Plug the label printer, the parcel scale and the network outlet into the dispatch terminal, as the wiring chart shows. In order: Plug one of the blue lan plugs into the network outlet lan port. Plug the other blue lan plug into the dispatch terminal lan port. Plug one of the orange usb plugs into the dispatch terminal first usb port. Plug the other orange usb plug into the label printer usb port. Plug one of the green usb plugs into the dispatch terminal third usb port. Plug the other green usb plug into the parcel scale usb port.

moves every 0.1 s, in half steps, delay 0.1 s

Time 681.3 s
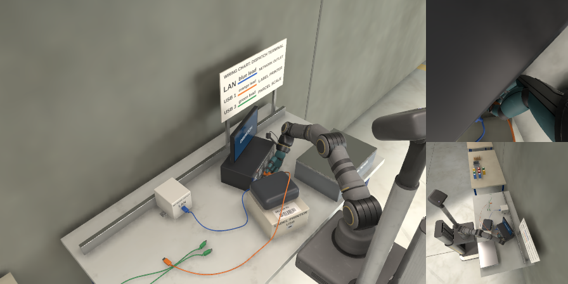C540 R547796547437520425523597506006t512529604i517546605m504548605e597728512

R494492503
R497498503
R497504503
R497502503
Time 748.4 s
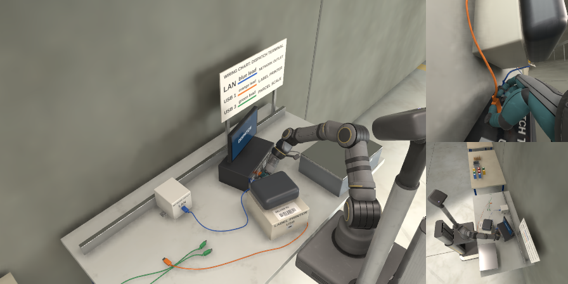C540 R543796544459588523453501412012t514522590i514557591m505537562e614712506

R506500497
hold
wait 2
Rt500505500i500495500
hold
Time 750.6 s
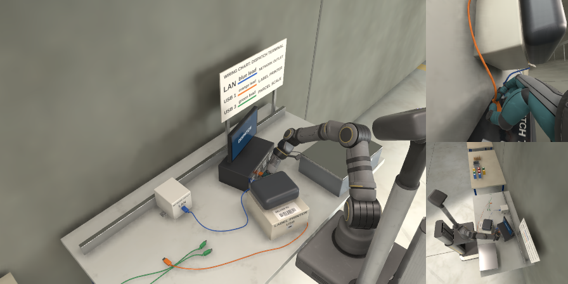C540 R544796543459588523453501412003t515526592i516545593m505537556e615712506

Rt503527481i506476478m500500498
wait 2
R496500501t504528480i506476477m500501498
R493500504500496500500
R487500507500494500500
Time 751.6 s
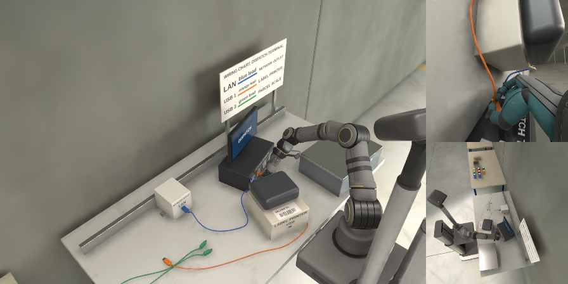C540 R543796543458588521456501410003t516526592i516545593m505538552e613713507

hold
hold
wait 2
R490502507499504501500
R494502503499506501500
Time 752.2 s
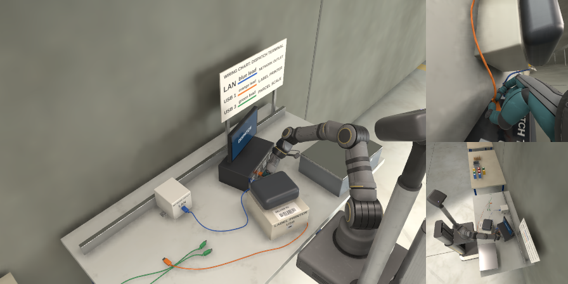C540 R543796543458588521457501410003t517526592i516545593m505538552e613714507

R500502500500508500500
R503502497500508500500
R506502497
hold
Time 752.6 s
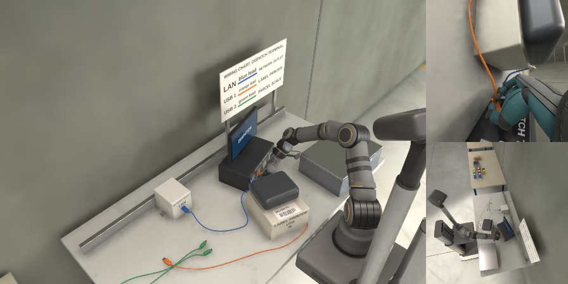C540 R543796543459588522454501411003t516526592i516545593m505538552e614712506

hold
hold
hold
Rt503526483i506478480m500500501
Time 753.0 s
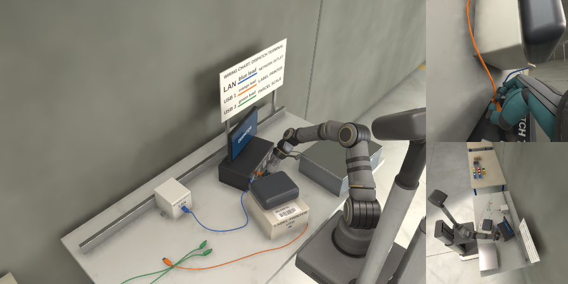C540 R543796543459588523453500412003t516526592i516545594m505538552e614712506

R501500499t500514492i502492491m500499504
Rt499498497i499510497m500497507
R503496497t499491499i498517498m500499509
R507486496t499489500i497518499m500500506
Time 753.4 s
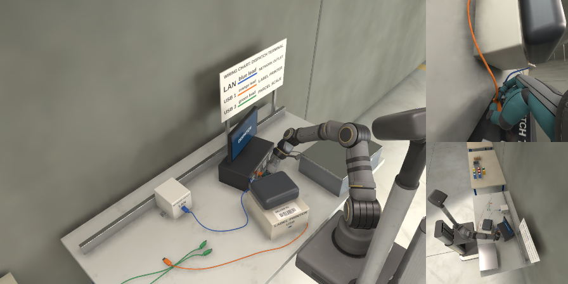C540 R544796543459588522453500412007t514524590i515553591m505535559e614712506

R512476495i498511500
R516466494t499497499i499503500
R519458491500502500500i500499500
R516442491496510498500
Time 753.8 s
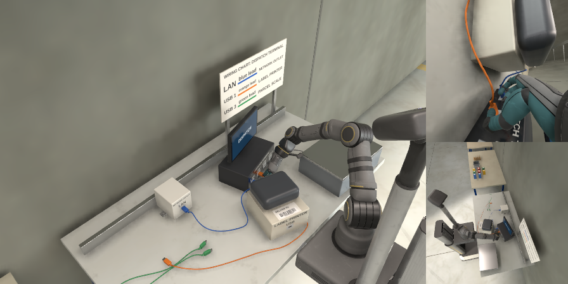C540 R546792542459588523453500412021t513516590i514563591m505536562e616709503

R510430491490520495500
R500426494484534488500
R489432497478546479500
R479446500477556475500
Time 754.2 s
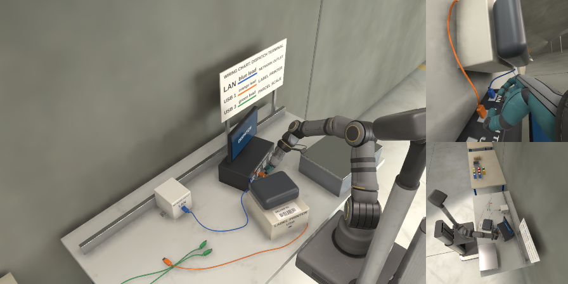C540 R547783541465591522443498418020t513517590i514562591m505536562e617704498

R472458502477560472500
R469470504479562471500
R466478507480564469500
R463484507481566471500
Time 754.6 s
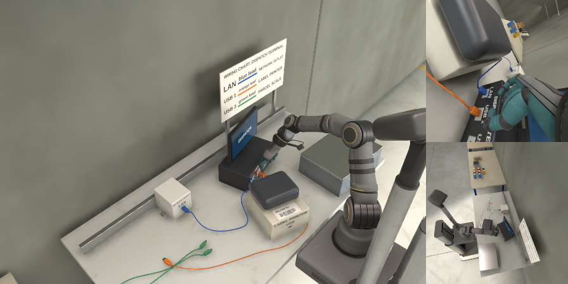C540 R544776541486597519420500440020t513517590i514562591m505536562e612699493

R460488507483568472500
R460490507486568475500
R460494507485568478500
R462494505488570481500
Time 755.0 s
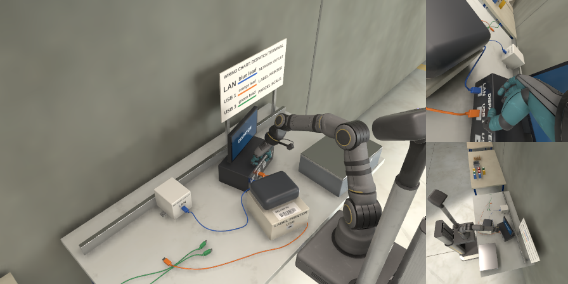C540 R538775542506599511405509472020t513517590i514562591m505536562e605698490

R463496504488572484500
R467496503489572485500
R472496499492572488500
R476496498493572490500
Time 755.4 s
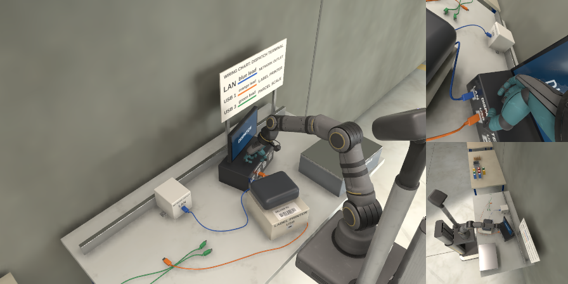C540 R533774542518598500402518508020t513517590i514562591m505536562e599697487

R482496495496572490500
R488494492498574491500
R491494490499574493500
R492494488500574494500
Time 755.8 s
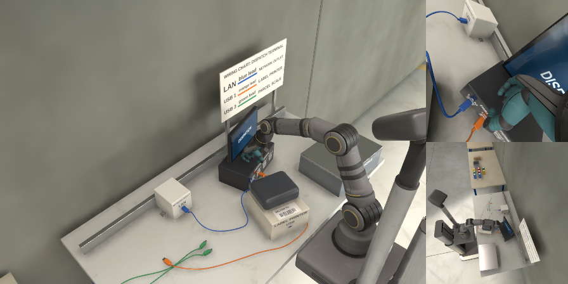C540 R530774541521597489414524544020t513517590i514562591m505536562e595696483

R492496488502572496500
R492500488503570497500
R492500491504566499500
R492504494504558499500
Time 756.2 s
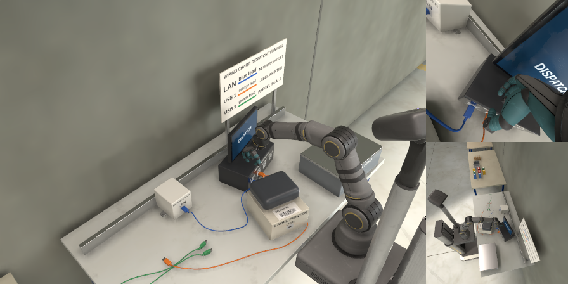C540 R529773539518597482437525574020t513517590i514562591m505536562e591695477

R492504494503548500500
R494504497503530500500
R496502498
hold
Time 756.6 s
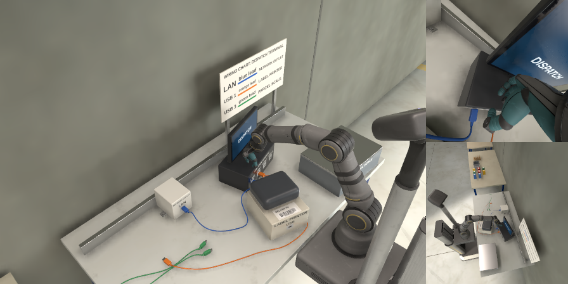C540 R528774538513597480457524587020t513517590i514562591m505536562e588695474

R499500501500502500500
hold
hold
hold
B499505500
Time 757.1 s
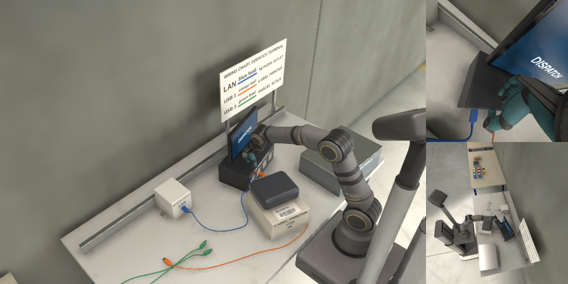C540 R527774538513597480458523588020t513517590i514562591m505536562e588695474

B497513500
B495524500
R499500496 B493534500
B492544501
